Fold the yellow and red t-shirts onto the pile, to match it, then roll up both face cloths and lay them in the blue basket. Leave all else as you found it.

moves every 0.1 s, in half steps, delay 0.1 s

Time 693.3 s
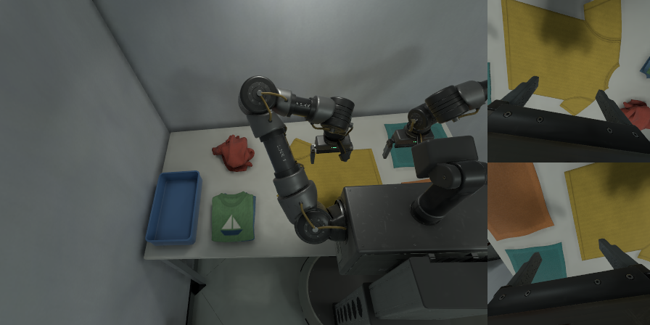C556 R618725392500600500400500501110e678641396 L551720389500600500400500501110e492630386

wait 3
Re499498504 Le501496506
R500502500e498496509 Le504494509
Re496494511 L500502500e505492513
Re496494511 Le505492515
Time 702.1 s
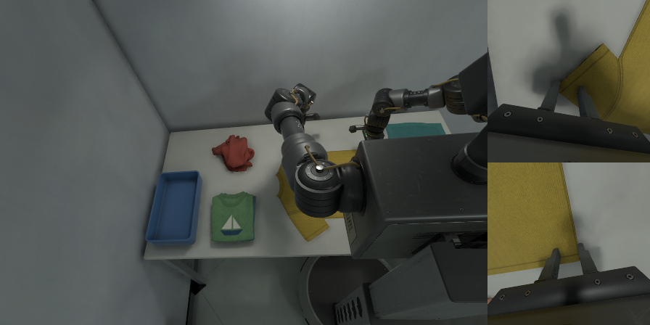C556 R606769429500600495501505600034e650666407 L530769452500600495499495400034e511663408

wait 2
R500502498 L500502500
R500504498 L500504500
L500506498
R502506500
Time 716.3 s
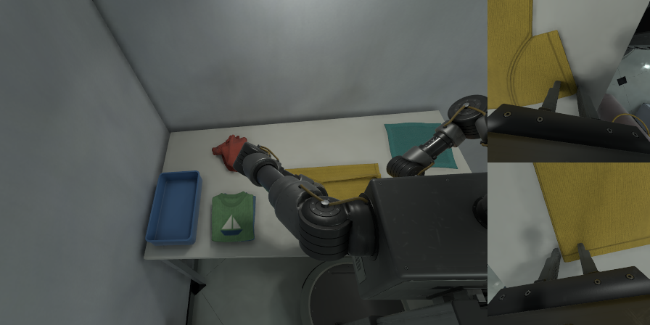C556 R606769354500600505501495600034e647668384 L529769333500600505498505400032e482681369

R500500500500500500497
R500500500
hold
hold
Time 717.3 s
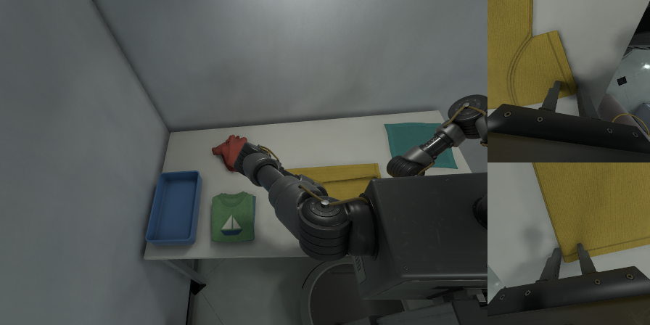C556 R606769354500600505501495600031e647668384 L529769333500600505498505400032e482681369

hold
R500504500500500500497 L500504502500500500496
R500504502
R501504504500500500493 L501504504500500500492
L501504506
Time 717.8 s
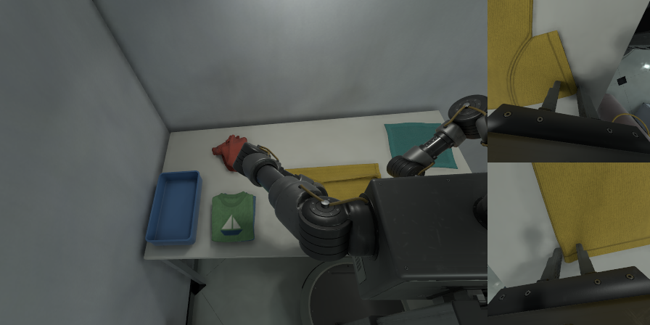C556 R606769354500600505501495600028e647668384 L529769333500600505498505400028e482681369

R501506504498500500496 L499502506500498500496
R501504506 L499504506
R501504506500500500496 L499504506500500500496
R501504506 L501502506
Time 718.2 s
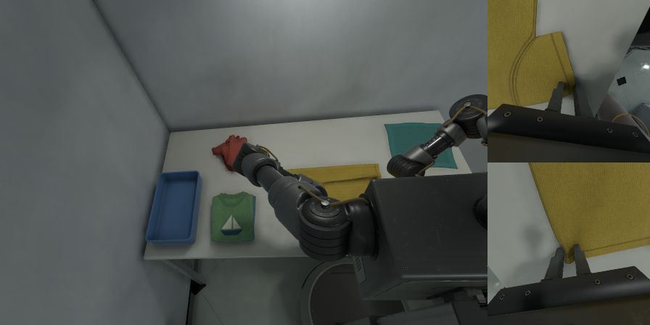C556 R606769355500600505501495600020e648668384 L529769334500600505499505400020e481680369

R501504504500500500496 L501504506502500502496
R501504506 L501504506
R501504506498500500497 L501502506500500500497
R501506506 L499504506
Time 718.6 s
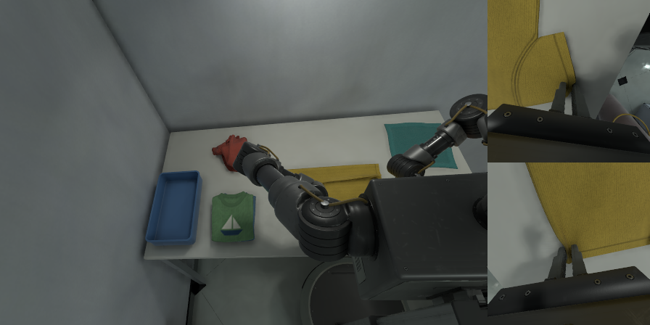C556 R606769356500600506501494600012e648667384 L529769335500600506498506400012e482680369

R499504506500500500497 L499504506500500500497
R499504506 L501504506
R501506506 L501504506
R501504506 L501504506
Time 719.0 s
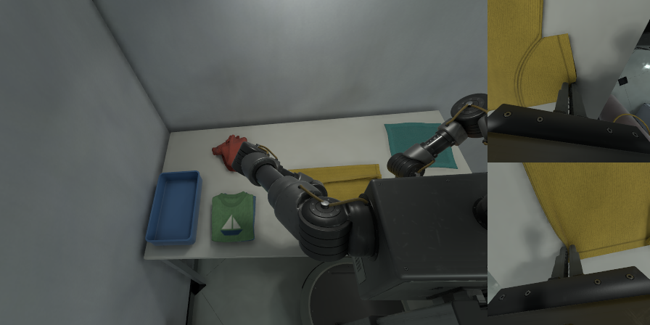C556 R606769357500600505501495600005e649667384 L529769336500600506498506400004e482680369

R502504508 L501504506
hold
L501504504
hold
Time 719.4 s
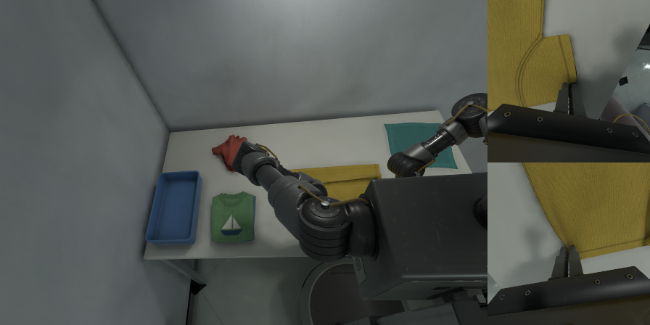C556 R607769358500600505501495600005e649667384 L529769337500600505498505400004e481679369

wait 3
Le508492511
Le516482519
L500502502e521478524
R501502504494500499500 L500492502494500499500e512472520
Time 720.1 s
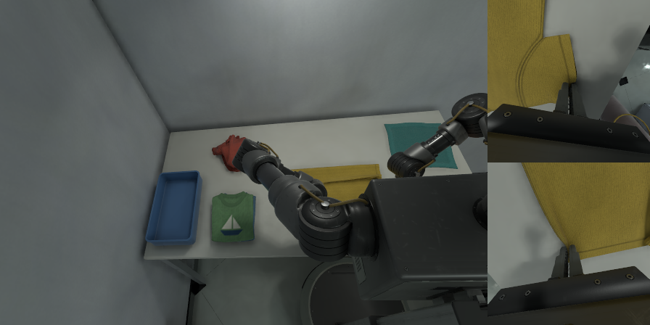C556 R607769358500600505501495600005e649667384 L529769337500600506498506400004e483678371

R500498502489500498500 L501482504490500500500e504470518
R501494504485502499500 L499472504488500501500e497466515
R499488504486500501500 L500466508488500501500e497460515
R501486506486500501500 L501464512488500501500
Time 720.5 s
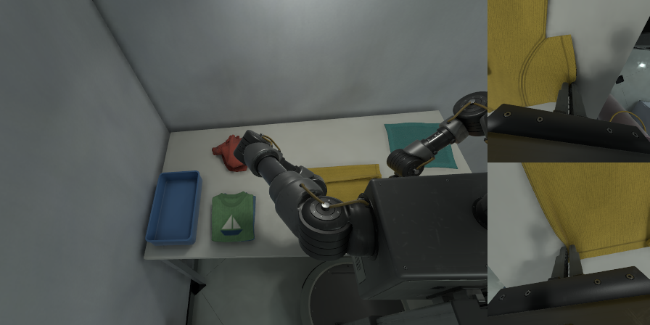C556 R607769358500600500501500600005e651666385 L529766337500600500498500400004e484672375

R501486504486500501500 L502462518488500501500
R502486508486500501500 L503462522488500501500
R500486510488500501500 L500460529488500501500
R499486513487500499500 L500462537488500501500
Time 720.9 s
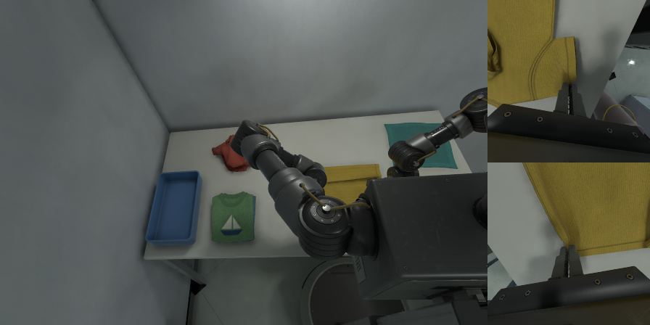C556 R607766359500599490501510599004e654663386 L529759341500600492499492400004e483662377

R499486515485500499500 L499462545488500501500
R499486516486500501500 L502464551488500501500
R502486520486500501500 L502466557488500501500
R503488522486500501500 L503472563487500499500
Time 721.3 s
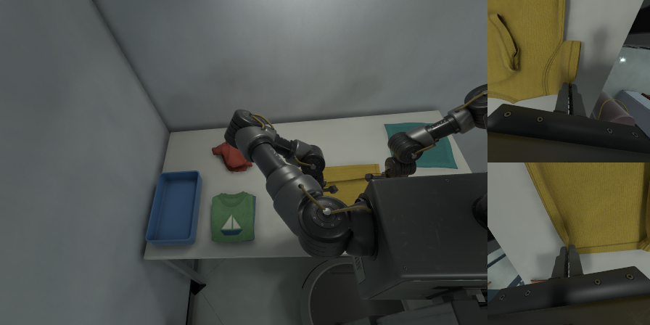C556 R606763362500598481501519598004e656660386 L529751349499599484498484401004e480652378

R501490522486500501500 L502476567487500499500e501460504
R499492523487500499500 L501482573488500501500e512464510
R499494525487500499500 L502488575488500501500
R501496524486500501500 L502494575488500501500
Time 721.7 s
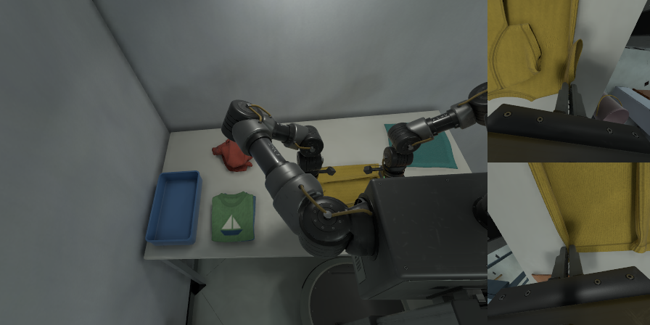C556 R607761366500596472501528596004e656658387 L529746362500597476498476403004e480643379

R501496526486500501500 L502498575490500500500
R501500524486500501500 L501506573490500500500
R501502524487500499500 L501512571488500501500
R501504522487500499500 L499518566488500501500
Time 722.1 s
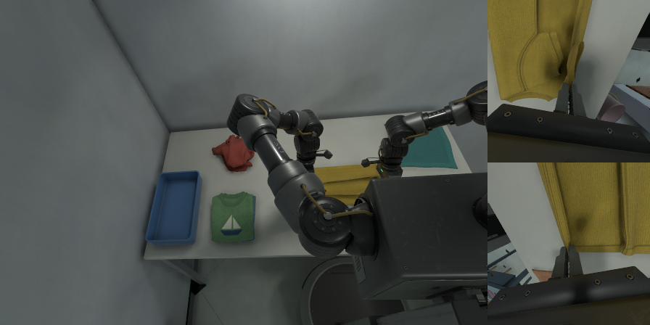C556 R607760372500593463501537593004e655658387 L530746377500595468498468405004e485642382

R500504520488500501500 L501522561490500500500
R502506518486500501500 L501526555490500500500
R501508514486500501500 L502528549488500502500
R501510512485500499500 L500532541488500502500
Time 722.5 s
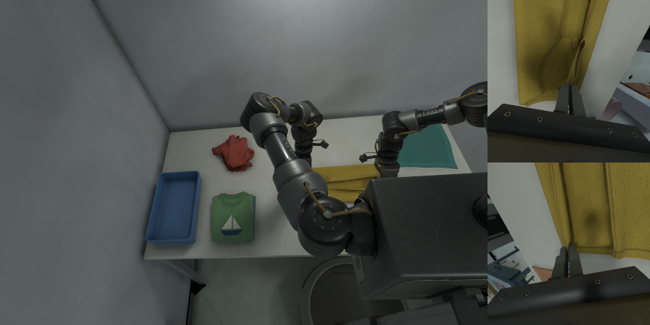C556 R607761376500589454501546589004e651659387 L530750390500592460498460408004e495645385

R500510510487500499500 L499532535490500500500
R500508508488500501500 L499532527490500500500
R499508506488500501500 L498532521488500501500
R501508504486500501500 L501532514488500501500
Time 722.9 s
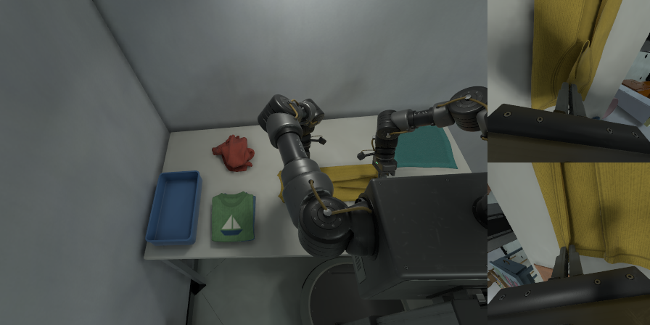C556 R607763378500584446501554584004e644662386 L530756397500588452499452412004e508652388

R501508504485500499500 L500530510488500501500
R500508502485500499500 L499526506490500502500
R498506500488500501500 L500520502492500500500e564560482
L502512500e542546485
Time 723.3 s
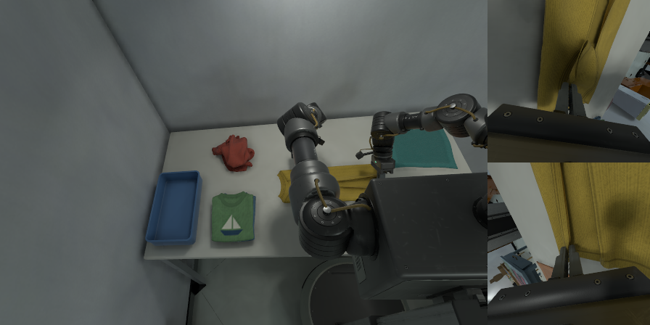C556 R607765379500579438501562579004e636666383 L530762399499584445499445416004e522662387

Le521524492
hold
hold
hold
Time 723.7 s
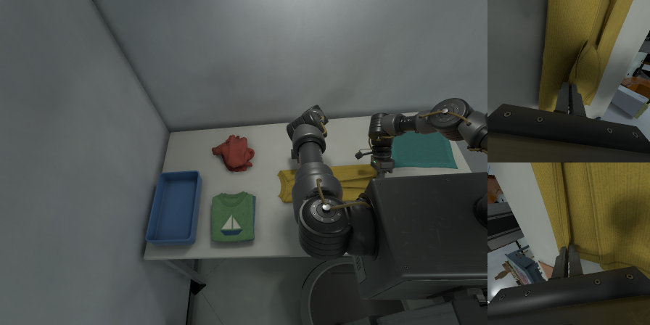C556 R607765379499577436501564577004e633667382 L530763399500582443499443418004e528668385

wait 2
R500500502502500500504 L498500502502500502505
R500498502506500499510 L499500504504500501511
R500498502510500500500 L499500504506500501500
R500496502510500500509 L498498502506500501507
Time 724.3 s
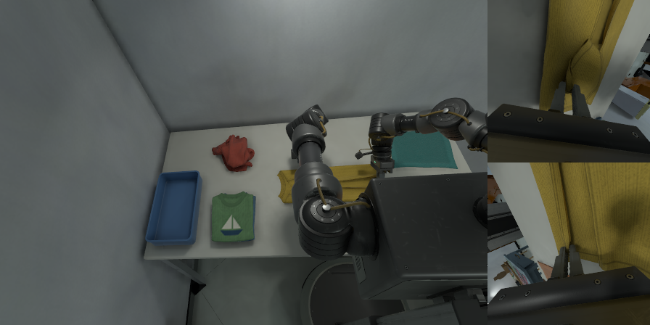C556 R607765379500578437501563578012e634667382 L530763400499583445499445417015e527668385

R500498502510500500500 L500498502506500501500
R498498502510500500500 L500498502508500500500
R501500506515498501500 L501502504512500499500
R500500510518500500500 L502502512516500499500
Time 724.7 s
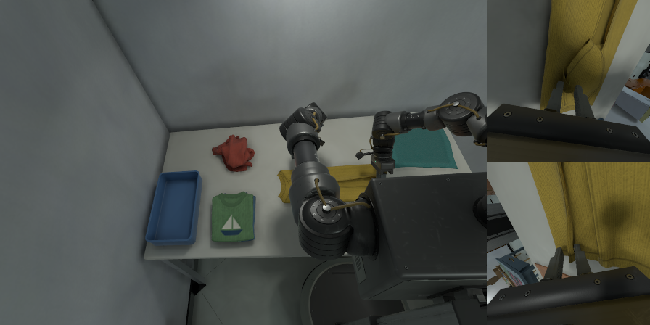C556 R607765380500582443502557582021e639664384 L530763400499586448499448414022e521665386

R501502512520500500500 L506502517518500498500
R499502516520500500503 L507500523518500500503
R500502520520500500500 L507502525518500500500
R499500525520500500500 L510502527518500500500
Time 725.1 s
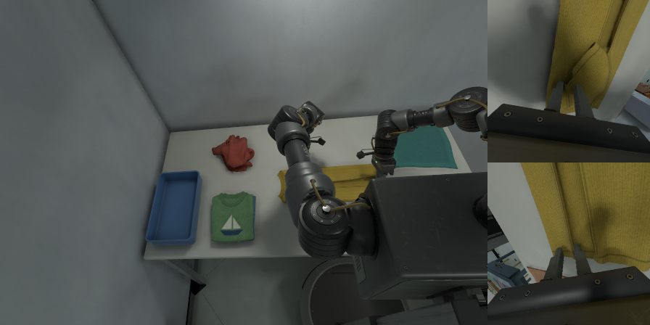C556 R607765382500589454501546589021e645661386 L530764403499591459499459409022e512662386

R501500524520500500500 L509502525518500498500
R499500527520500500500 L507502525518500498500
R499500527520500500500 L507502523518500500500
R499500527518502500503 L505500522518498500503
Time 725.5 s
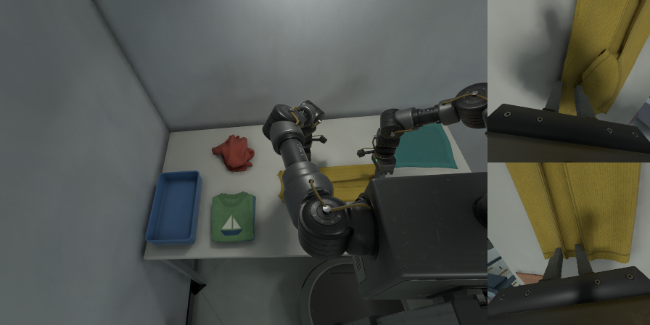C556 R607765387500594467501533594024e648659387 L532764408500595470499470405025e508660386

R501494526518510498500 L504494518516490501500
R503488524516518497500 L503488514515480501500
R503476526514524497500 L504478511513476501500
R503466526514526497503 L504468511513474501503
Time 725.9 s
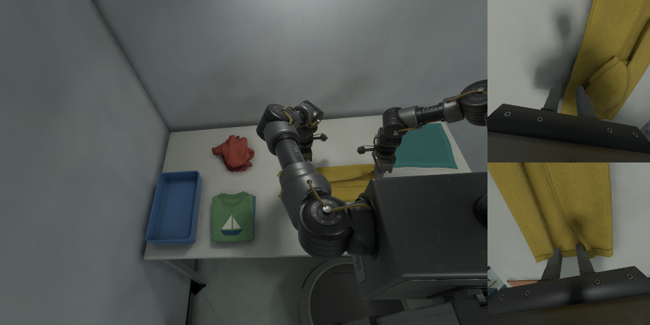C556 R607764392500598479507521597027e651657387 L533763412500598481505481402028e503658386

R506454527514526497500 L502456512511476504500
R508448527514524497500 L502448510511476504500
R509438531514524497500 L502440510511476502500
R509434531514524497503 L500436508511474502503
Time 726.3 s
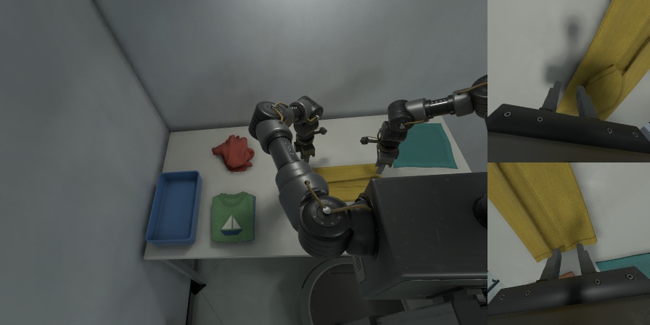C556 R608756398499599488525512596030e656651388 L534755414501599490522490403031e497653385

R509428531514526497500 L502432508513474501500
R508432529514524497500 L501434504511476502500
R508454519509516496500 L500456502507484503500
R504482507 L500482502502494502500
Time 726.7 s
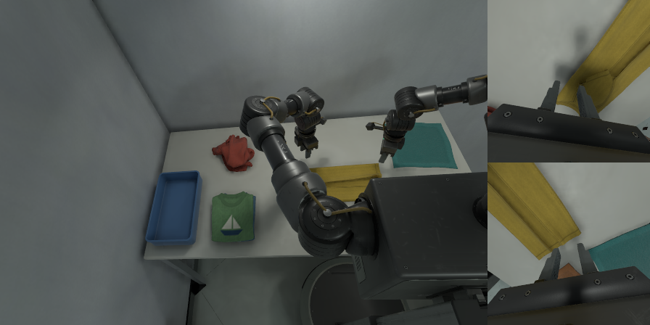C556 R610742404499600498541502591033e660642389 L534742416501600498539498408034e491646384

L500500500
hold
hold
B500500503
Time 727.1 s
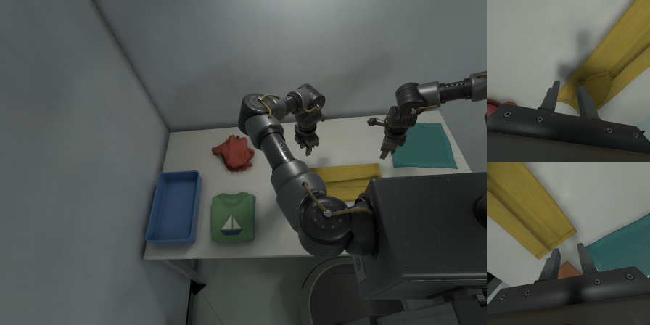C556 R610740405500600500544500590033e660640389 L534740416500600499542499409034e490644384

B500500511
B500500525
R496500501 L496500499 B500500539
B500500550
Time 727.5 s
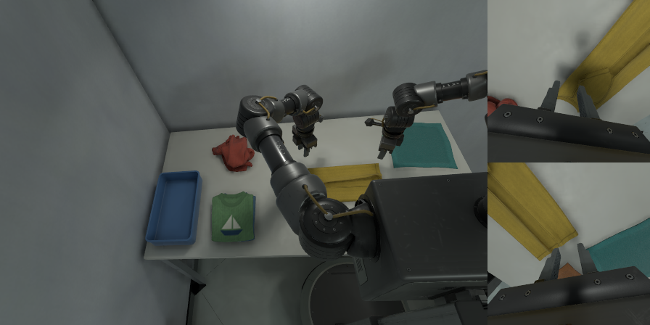C556 R607740405500600500541500591033e657640391 L530740414500600499544499410034e487644381

R494498499 B500500559
L498500498 B500500568
R500498498 L500500498 B500500576
R500500498500498500500 B500500578
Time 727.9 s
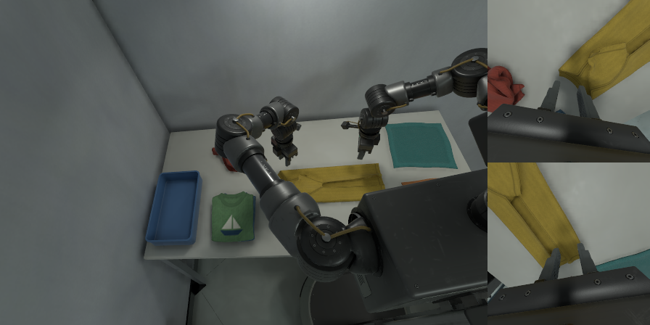C556 R585740407500600500525500597033e637640401 L507740403500600499558499419034e471644363

R498500498 B500500579
B500500580
B500500577
B500500573
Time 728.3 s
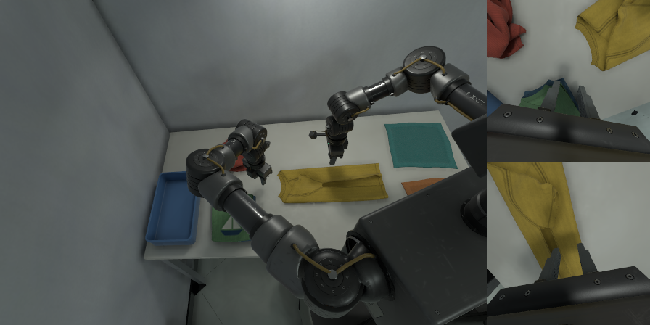C556 R555740402501600500502500600033e608640408 L481740381501600499575499434034e455644334

B500500565
B500500554
R502500502 B500500544
L502498502 B500500531
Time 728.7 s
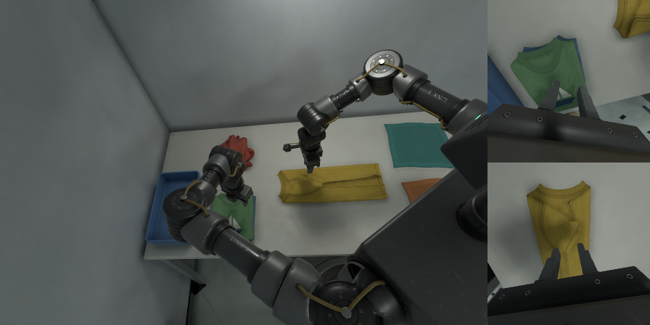C556 R532740394501600500483500598033e582640410 L463740358501600499586499450034e446644307

R505500503 B500500518
L503498504
R505500503500502500500
R502500502 L503500504
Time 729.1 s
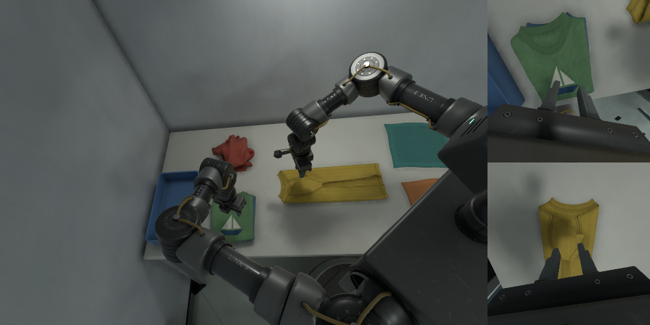C556 R525740390501600500477500597033e574640409 L458740351501600499589499455034e445644298

hold
hold
hold
R495504505500516498500 L516504507502496500500
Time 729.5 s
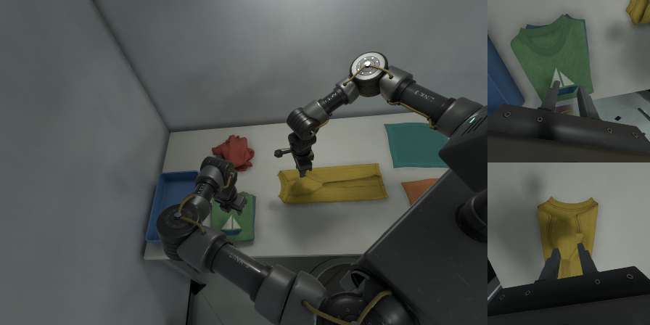C556 R526740390501600500478500597033e574640409 L459740351501600499589499455034e445644299

R490510510500530498500 L532510514504492499500
R488514511499540496500 L541514518505490497500
R488514511499540496503 L539514518505490497500
R486514511499540496500 L539512518505490497500
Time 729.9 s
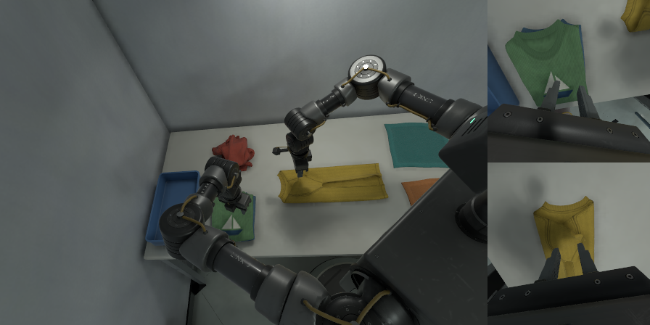C556 R524742392502600500494501600033e573643408 L464742353502600501591499459034e446646300

R486512511500540498500 L540512516506490499500
R486512511500542498500 L540512516506490499500
R488514511499540496500 L541512518506490499503
R486514511499540496500 L541514518505490497500
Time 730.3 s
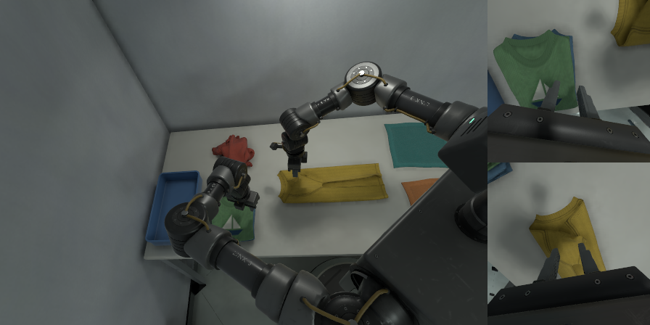C556 R521744394504600498522501598036e571647406 L471744357503600505594499465034e448650302

R484512512499540496500 L539514518505490497500
R486514511499540496500 L538514516505490497500
R486514509500540498500 L540514516505490497500
R486514511500540498500 L540512516505490497500
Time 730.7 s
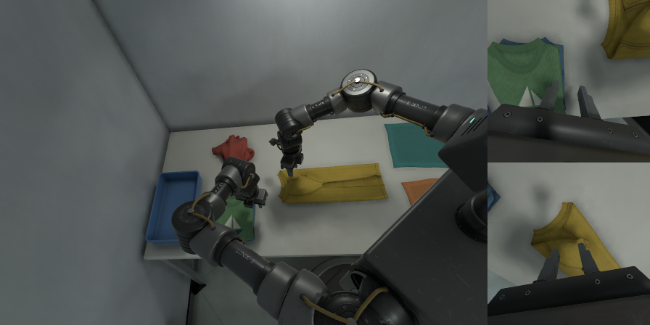C556 R518747396506600496548501588036e568651403 L479747360504600509596499472037e450653305

R486512511500540498500 L541512518506490499500
R486512511499540496500 L539512518506490499500
R486512511499540496500 L538514516504490499500
R486514509499540496500 L538512516505490497500
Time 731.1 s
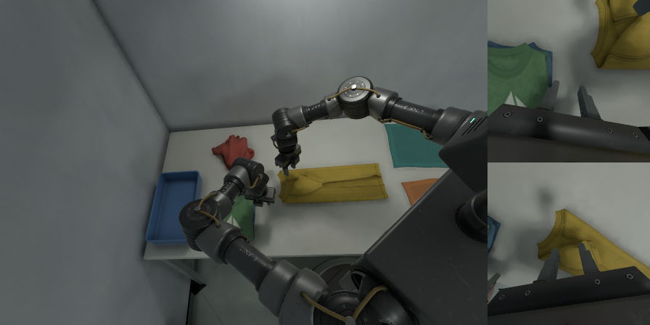C556 R516750399506600493570500571036e566654400 L487750364505599513598498479037e453657308

R486514511499540496503 L540514516505490497500
R486514511499540496500 L538514516505490497500
R484512510500540498500 L541512520506490499500
R484512512500540498500 L539512518506490499500
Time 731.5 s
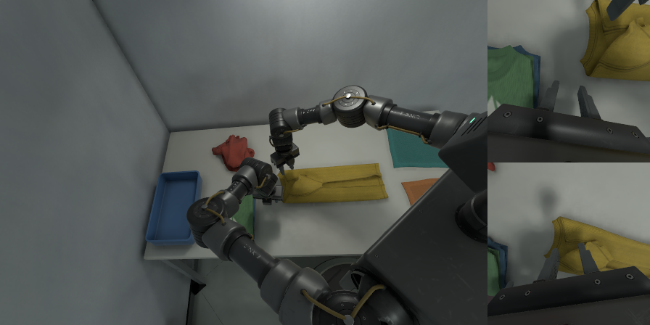C556 R513752401507599490587499549037e561658395 L495752367506598517599497485037e457661311

R486512511499540496500 L541512518505490497503
R488516511499540496500e466516454 L538514516505490497500
R486514511499540496500e467514448 L538514516505490497500
R484514512499540496500e468520445 L538512516506490499500
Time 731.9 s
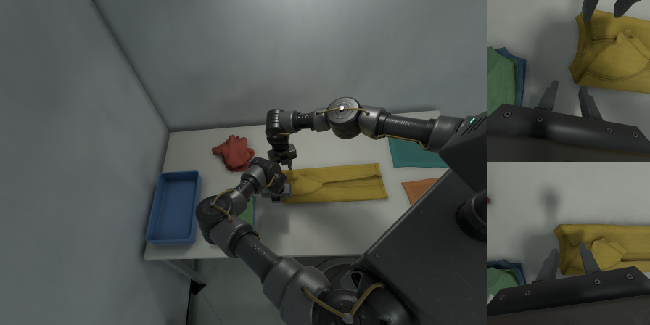C556 R510755403506599488597497523039e556662387 L502755371506598521600496492040e461665314

R484510512502536498500e476522452 L536510517506490499500
R489508506502524498500e488516474 L524508509
R495502503500510500500e498506492
hold
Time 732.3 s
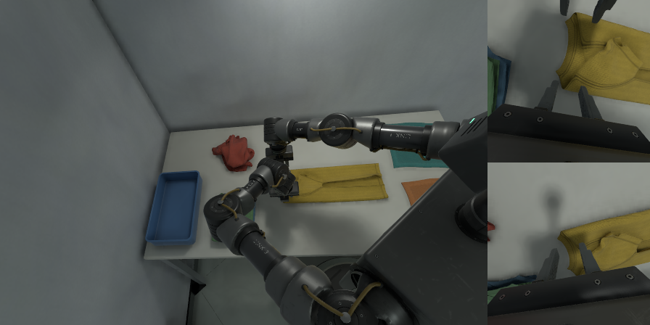C556 R507757405505599486600495499039e551665378 L509757374505597524600495498040e465668316

hold
R502500500
R502500500
hold
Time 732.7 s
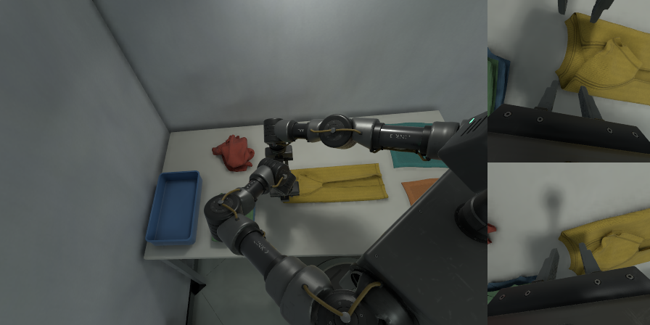C556 R507757405505599486600495498039e551665378 L509757374505597524600495498040e465668316

R500504500 L502504500
R500518500e500518498 L500518500e501512504
R500532500e500534498 L500532500e501528504
R500540500e500542500 L500540500e500540502
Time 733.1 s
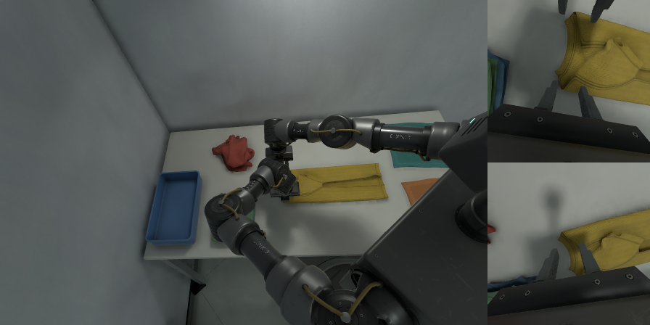C556 R507758405505599486600495498039e551666378 L509759374505597524600495498040e465669316

R498530500e500530500 L500530502e500534500
R500516500e500516500 L500516500e500518500
hold
hold
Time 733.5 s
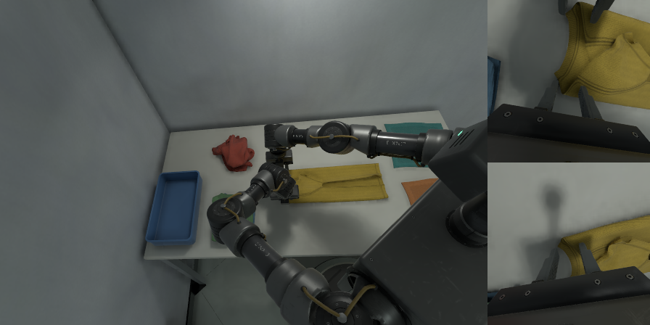C556 R507765405505599486600495498039e551673378 L509765374505597524600495498040e465675316

hold
hold
hold
R500502500 L500502502
